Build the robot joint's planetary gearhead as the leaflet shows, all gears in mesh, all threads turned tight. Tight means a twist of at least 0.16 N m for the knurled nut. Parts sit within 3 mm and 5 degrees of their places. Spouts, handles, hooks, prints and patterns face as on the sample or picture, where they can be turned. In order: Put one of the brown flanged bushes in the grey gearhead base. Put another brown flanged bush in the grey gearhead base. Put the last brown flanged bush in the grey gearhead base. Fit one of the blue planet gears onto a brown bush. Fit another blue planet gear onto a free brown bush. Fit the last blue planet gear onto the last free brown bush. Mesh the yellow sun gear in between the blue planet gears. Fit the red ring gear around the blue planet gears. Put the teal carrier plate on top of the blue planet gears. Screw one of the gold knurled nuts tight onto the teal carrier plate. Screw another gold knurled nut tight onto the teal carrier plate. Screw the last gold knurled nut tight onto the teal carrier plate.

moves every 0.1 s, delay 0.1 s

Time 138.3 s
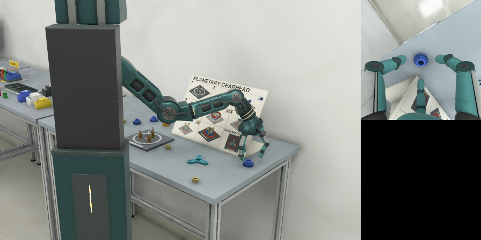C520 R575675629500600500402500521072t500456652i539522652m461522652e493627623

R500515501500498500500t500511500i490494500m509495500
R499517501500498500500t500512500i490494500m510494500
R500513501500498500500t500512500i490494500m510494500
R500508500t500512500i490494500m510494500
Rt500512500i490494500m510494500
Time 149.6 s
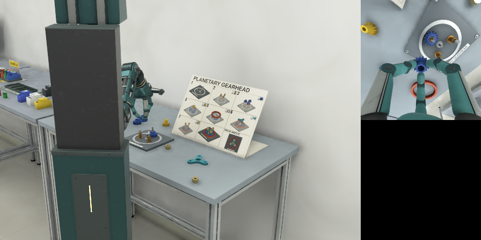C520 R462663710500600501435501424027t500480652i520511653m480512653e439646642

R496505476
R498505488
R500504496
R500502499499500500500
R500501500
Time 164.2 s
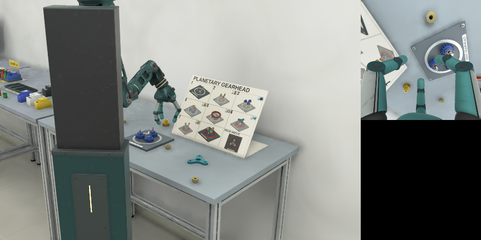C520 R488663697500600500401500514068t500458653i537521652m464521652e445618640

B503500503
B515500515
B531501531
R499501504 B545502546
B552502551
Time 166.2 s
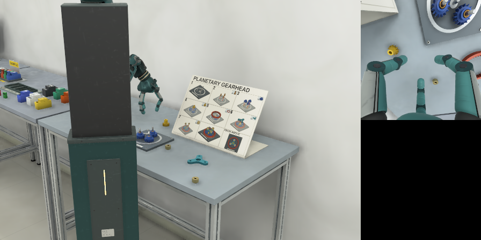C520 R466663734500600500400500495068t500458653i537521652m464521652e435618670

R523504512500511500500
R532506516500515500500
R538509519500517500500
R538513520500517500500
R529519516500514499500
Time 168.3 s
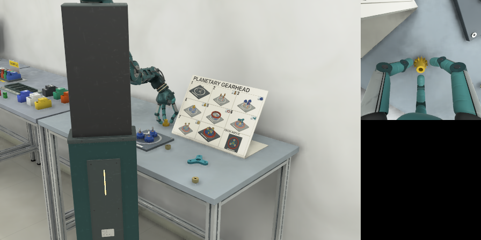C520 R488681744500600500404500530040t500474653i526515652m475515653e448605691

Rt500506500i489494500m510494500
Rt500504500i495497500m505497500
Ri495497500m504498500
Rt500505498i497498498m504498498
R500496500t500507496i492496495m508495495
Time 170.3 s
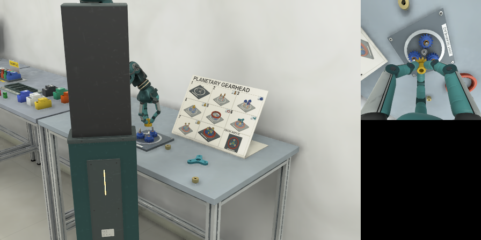C520 R469665696500600501401500512013t500486652i514508652m487508652e427623638

R499510499
hold
R500501501
hold
hold
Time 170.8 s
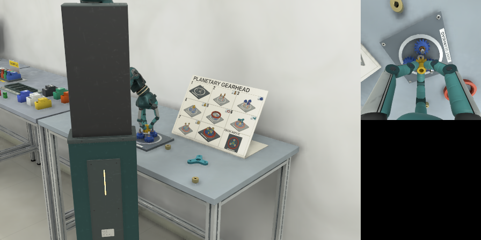C520 R468670694500600500401500511013t500486652i514508652m487508652e426623635

Ri490495495m510495495
hold
Ri490495495m510496495
Ri490496495m510496495
R500501500500497500500i490496495m510496495
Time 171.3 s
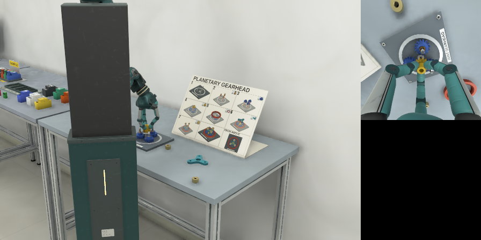C520 R468670694500600500401500511013t500486652i514508652m487508652e426623635

R501503500501492499500i490496495m510496495
R501505500500491500500i490496495m510496495
R500506500500494500500i490496495m511496495
R500507501i490496495m511496495
R500508500i490496495m511496495
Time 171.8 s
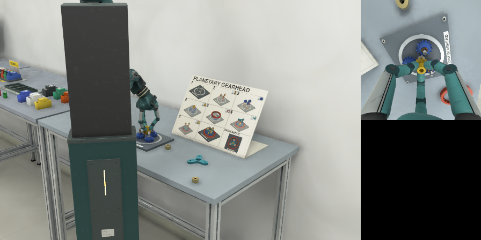C520 R468672694500600500400500501013t500486652i514508652m487508652e426623634

R500507500i490496495m511496495
R500507500i490496495m511496495
R500507500i490496495m511496495
R500507500i490496495m511496494
R500507500t500508496i490496495m511496494
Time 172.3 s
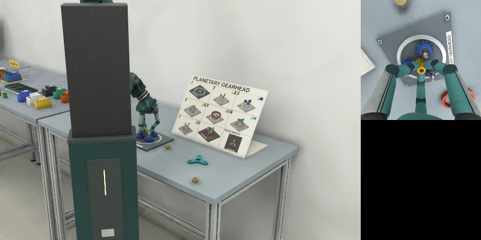C520 R468676694500600500400500500013t500486652i514508652m487508652e425623633

R500507500i490496495m511496494
R500505500i490496495m511496495
Ri490496495m511496495
Ri490496495m511496495
Ri490496495m511496495
Ri490496495m511497495
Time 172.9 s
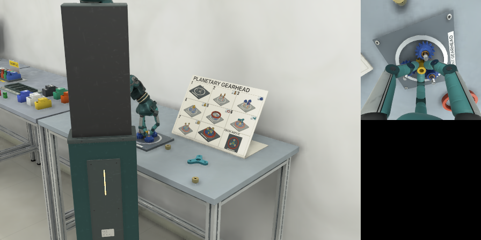C520 R468678694501600500400501501013t500487652i514508652m487508652e425623633

Rt500504498i494498498m506498498
Rt500501500i499500500m501500500
R500500500t500499500i501500500m499500500
Rt500498500i501501500m499501500
R500498500t500498500i502501500m498501500
R500493500t500497500i502501500m498501500
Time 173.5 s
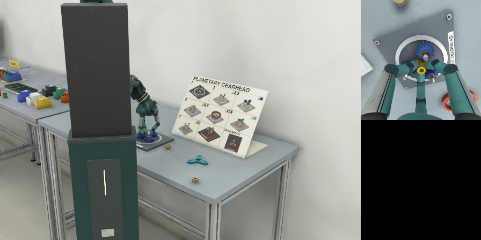C520 R468678694501600500400501501017t500485652i515509652m485509652e425623633

R500488500t500491500i507504500m493504500
R500483500t500486500i512507500m488507500
R493478503500498500500t500482500i516509500m485509500
R479473509500494500500t500482500i517510500m483510500
R464476514500491500500t500482500i517510500m483510500
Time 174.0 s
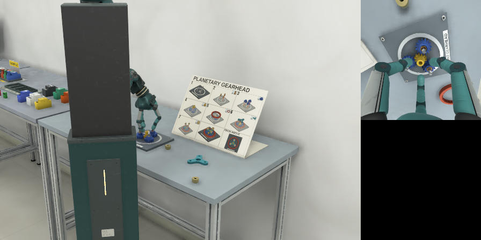C520 R466670695501600500400501499049t500467652i529517652m472516652e426623633

R454486517500489500500t500482500i517510500m483510500
R449496519500487501500t500482500i516510500m483510500
R447501520500487501500t500482500i516509500m484509500
R447505520499487501500t500482500i516509500m484509500
R448507520500487501500t500482500i516509500m484509500
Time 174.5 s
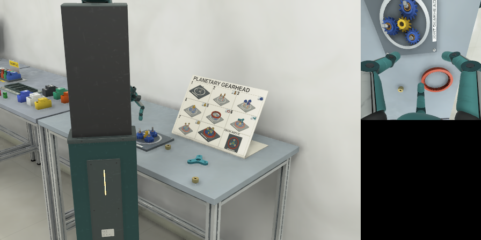C520 R442665704501600500402501478106t500439653i554531653m447531653e429623636

R448510520500487501500t500482500i516509500m484509500
R448513519500487501500t500486500i512507500m488507500
R452516518500488501500
R462520515500490501500i502501500
R475520510500494501500
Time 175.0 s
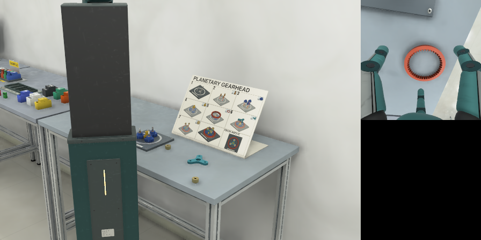C520 R417671715501600500410501457148t500416653i573542653m427542653e427623646

R488516504500497501500
R497509501
R500504500
hold
hold
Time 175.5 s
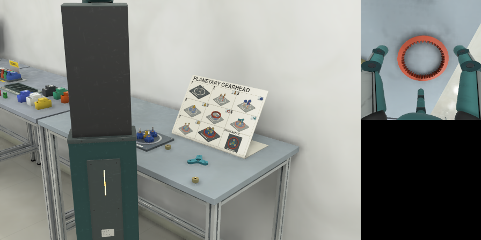C520 R412677716500600500412500453148t500416653i573542653m427542653e425623649

hold
hold
R499505499
R497510497
R497514497
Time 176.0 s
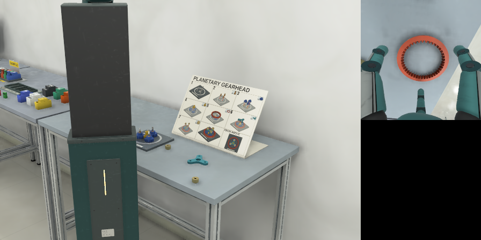C520 R412678716500600500412500453148t500416653i573542653m427542653e425623649

R497515498
R499514499
R500511500
hold
R500502500
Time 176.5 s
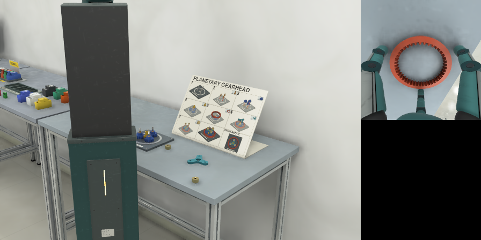C520 R411685715500600500412500453148t500416653i573542653m427542653e425623648

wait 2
Rt500506500i495497500m504497500
Rt500511500i490494500m509495500
Rt500511500i490495500m509495500
Rt500502500i499500500m501500500
Rt500503501i495497502m505497502
R500499500t500508502i487492503m513492503
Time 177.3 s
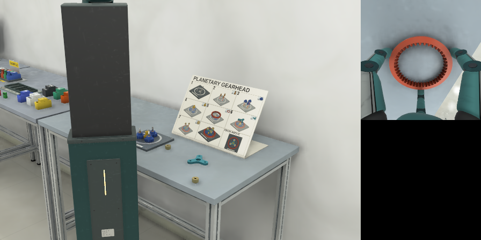C520 R411685715500600500412500453134t500425653i565538653m435538653e425623648

Rt500513502i482490503m518490503
R500498500t500512502
R500492500
R501483500
R506469498
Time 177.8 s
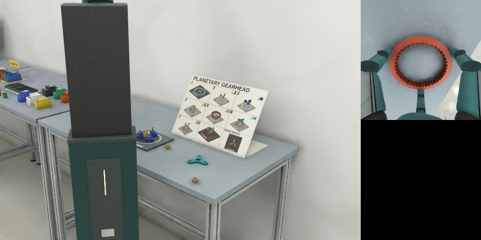C520 R411684716500600500412500453131t500426654i563537654m436537654e425623648

R513459495
R526461491500501500500
R538472486
R547485483499502500500
R550494482
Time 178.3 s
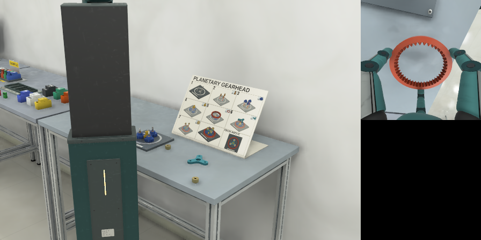C520 R420667712500600500411500454131t500426654i563537654m436537654e428623643

R550499482500502499500
R550500482
R550500482500501499500
R551500482500502499500
R551501482
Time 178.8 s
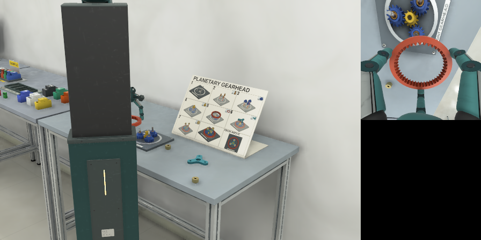C520 R444666703500600500410500456131t500426654i563537654m436537654e428622630

R549504483
R537512487500501499500
R524518492
R511517497
R504510499
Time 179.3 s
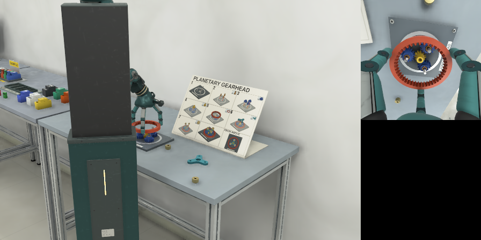C520 R467670694500600500409500458131t500426654i563537654m436537654e422622628

R500504500
hold
R499500501
R500500501
R500500500
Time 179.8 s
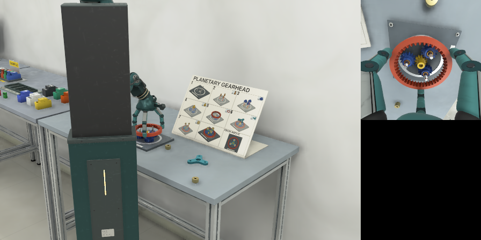C520 R468673694501600500409501458131t500426654i563537654m436537654e422622628

Ri485490503m515490503
Ri485490503m515490503
Ri485490503m515490503
R500500500i485490502m515490502
R500502500i485490502m515490502
R500505500i485490502m515490502
R499509500i485490502m515490502
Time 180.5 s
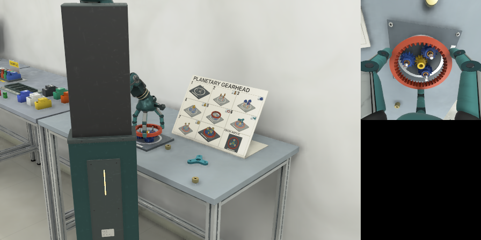C520 R468673694501600500409501458130t500426654i563537654m436537654e422622628

R499510499i485489502m515490502
R500509500i485489502m515490502
R500507500i485489502m515490502
R500506500i485489502m515490502
R500507500i485489502m515490502
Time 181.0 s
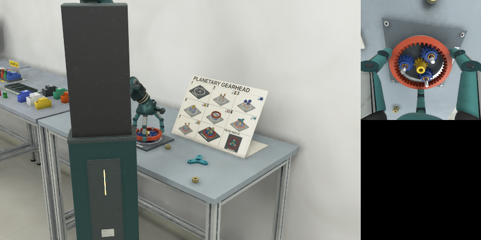C520 R468678694501600500409501458130t500426654i563537654m436537654e422622628

R500507500i485489502m515490502
R500506500i486489502m515490502
R500504500i486489502m515489502
Ri486489502m515489502
Ri486489502m514489502
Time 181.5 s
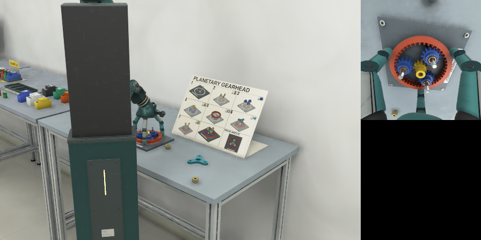C520 R468681694501600500409501458130t500426654i563537654m436537654e422622628

Ri486489503m514489503
R500500500t500509501i489492502m511492502
Rt500503501i496497501m504497501
Rt500499500i501500500m499500500
Rt500499500i501501500
R500498500t500498500i501501500m499501500
R500494500t500498500i502501500m498501500
R500490500t500493500i505503500m495503500
R500486499t500493500i505503500m494503500
R500483499t500495499i505503499m495503499
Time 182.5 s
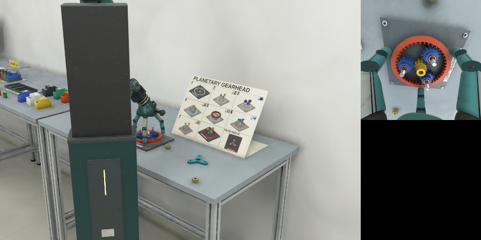C520 R468679694501600500409501458140t500421653i568539654m432539654e422622628

R500475500500500501500t500498499
R500468500
R500471500
R500481500
R500491500
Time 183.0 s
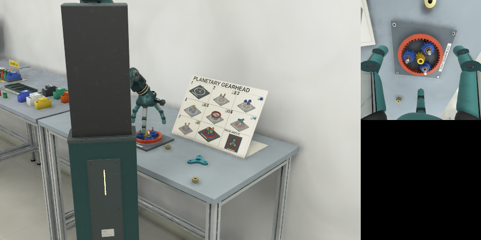C520 R468667694500600500409500458148t500416652i572542653m427542653e422622628

hold
hold
hold
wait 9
R503500498500503500500t500506500i496498500m505497500
R506500494500507500500t500512500i491495500m509495500
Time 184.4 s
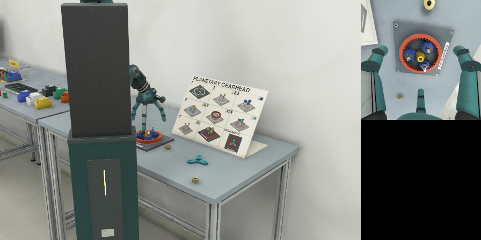C520 R468664694500600500409500458148t500416652i572542653m427542653e423622629

R511500489500512500500t500512500i491495500m510494500
R515500485500517500500t500509500i491495500m509495500
R518500483500520500500t500506500i491495500m509495500
R519500482500520499500t500505500i491495500m509495500
R519500482500520499500t500505500i491495500m509495500
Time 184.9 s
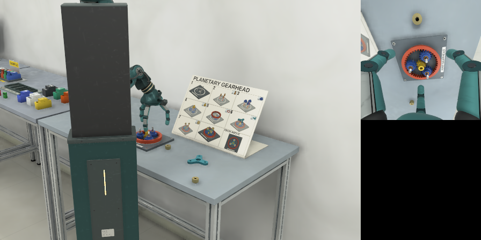C520 R475664687500600501401500484118t500432653i558534653m442533653e422622630

R518501482500520500500t500506500i491495500m509495500
R518501482499520500500t500507500i491495500m510495500
R518501483499520500500t500508500i491495500m510494500
R519500483500520500500t500508500i491495500m510494500
R518501482500520500500t500508500i490494497m510494495
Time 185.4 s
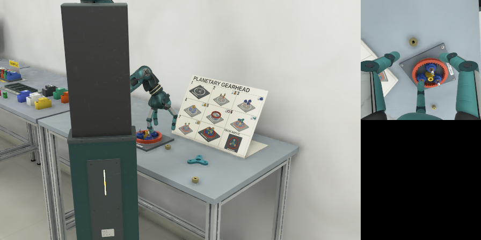C520 R483665678500600500401500516093t500441653i546527653m455526653e422623634

R518501482499520499500t500508500i490494492m510494490
R518501482499520499500t500508500i490494488m510494486
R518501483500520500500t500511495i491495487m504498494
R518502483500520500500t500512490i497498493m503498493
R519502482499520500500t500511488i498499495m502499496
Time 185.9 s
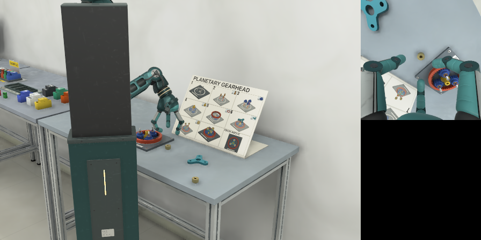C520 R493665668500600501415500553058t500457650i529517640m470517641e426623639

R519502482499520500500t500509490i499499498m501499498
R518502483500520500500t500506500i495497497m504498499
R518503482500520500500t500497503i500500499m500500499
R518503482499520500500t500500499
R518503482499520500500t500501494
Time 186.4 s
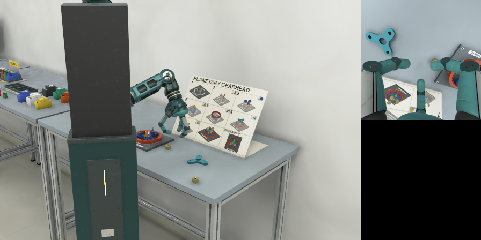C520 R503667658500600501440499580048t500465643i527515636m473516637e433623643

R518504483500520500500
R518505482500520500500
R519505482499519499500
R518505482499520500500
R518505483500520500500
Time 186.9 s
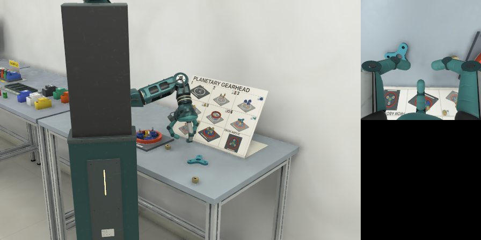C520 R512669649500600500471500596048t500468637i528516636m472516636e443622646

R518505483500520500500
R518506482500520500500
R518508483500520500500
R516514484500517500500
R513518487499514500500
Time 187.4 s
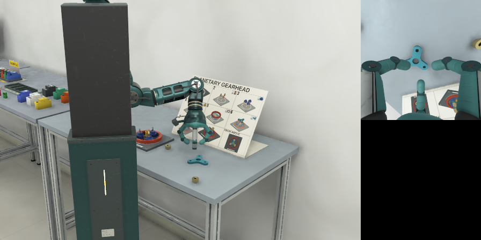C520 R521673640500600501507499600048t500468637i528516636m472516636e456618646

R508516492499509500500
R504511497
R500506500
hold
hold
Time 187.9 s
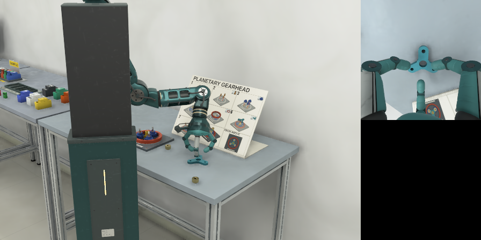C520 R524679637500600500518500598048t500468637i528516636m472516636e462616646

R500500500
hold
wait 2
R501505502500501500500
R501510504
R502515505
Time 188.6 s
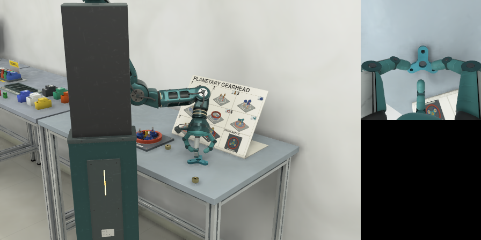C520 R524680638500600500518500598048t500468637i528516636m472516636e462616646

R502516503500501499500
R501516502
R500514501
R499511500
R500507500
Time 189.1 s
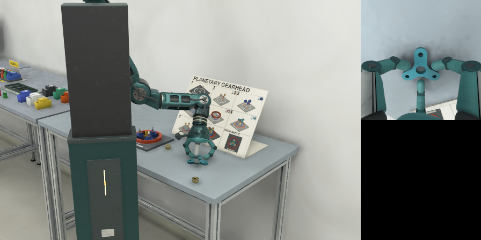C520 R524688639501600500519500598048t500468637i528516636m472516636e464615646

R500504500
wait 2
Rt500505500i495497500m505497500
Rt500510500i491495500m509495500
Rt500502500i497498499m503498499
Rt500505497i492495496m508495496
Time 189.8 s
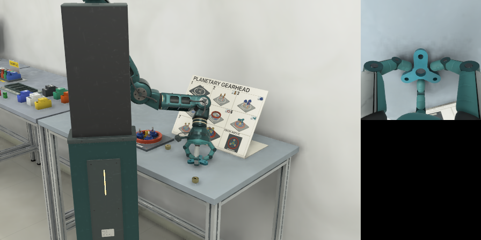C520 R524689639501600500519500598039t500472636i524514636m476514636e464615646

Rt500507496i490494494m510494494
hold
Rt500506498i492495496
hold
hold
hold
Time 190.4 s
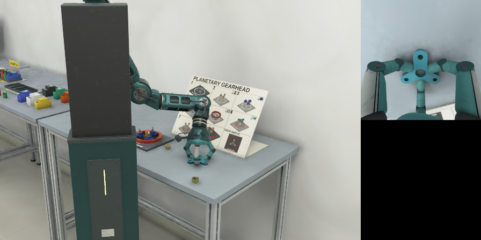C520 R524690639501600500519500598031t500476635i520512634m480512635e464615646

R500494500
R500486500
R499472501500499500500
R496457503500497500500
R491452508500493500500
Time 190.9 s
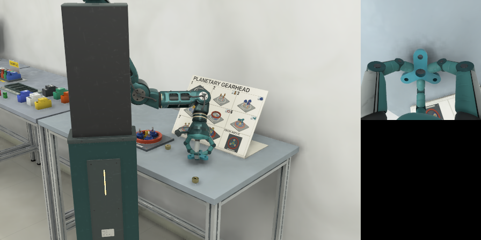C520 R524682639501600500518500598031t500476635i520512634m480512635e463616646

R483457515500488501500
R477470521500483501500
R474486524500480500500
R473497525500480500500
R473500525500480501500
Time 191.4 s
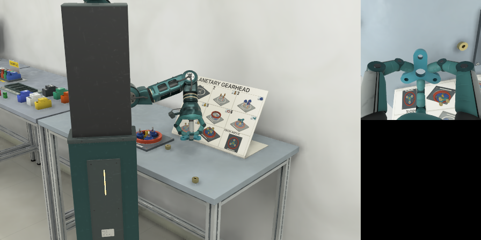C520 R514666648501600500492500600031t500476635i520512634m480512635e452620647

R474500524500480501500
R474500524500480500500
R474500525501480500500
R473500525501480500500
R473501525501479500500
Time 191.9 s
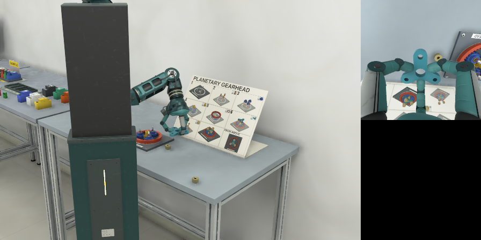C520 R501666661501600500458500591031t500476635i520512634m480512635e438622646

R474500524500479500500
R474500524500480500500
R474500524500480501500
R474500525501480501500
R474500525501480500500
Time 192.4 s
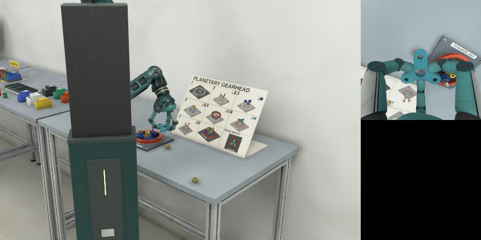C520 R488666674500600499428501569031t500476635i520512634m480512635e430623642

R473500524500480500500
R474500524500480501500
R474500525501480501500
R474501525501480501500
R476505522500482500500
